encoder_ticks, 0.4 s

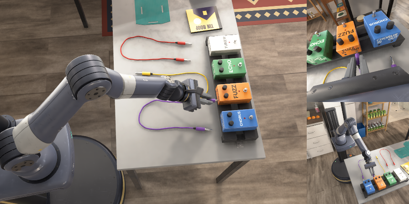R joints -15 56 79 -104 17 -60, 717 113 63, 77 -8 -63, -11 -99 -1, 12. Torso joints 482. Base. Camera 447 -308 1162, 5 38 -92, 98 -18 -2
1875,2689,2947,860,2241,1361,12,482,0,0,2048

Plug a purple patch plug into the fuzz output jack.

1884,2705,2907,916,2230,1296,0,482,0,0,2048
